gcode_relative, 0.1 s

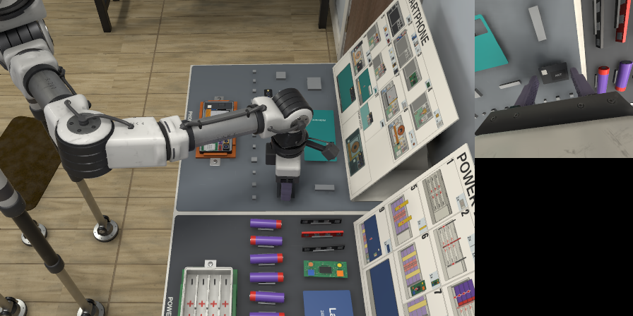R 777 -193 28, 0 -1 -100, -7 -100 1, 63. Base. Camera 705 -830 936, -3 61 -79, 100 0 -4

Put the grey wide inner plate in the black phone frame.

G91 G1 X0.0 Y0.0 Z-2.4
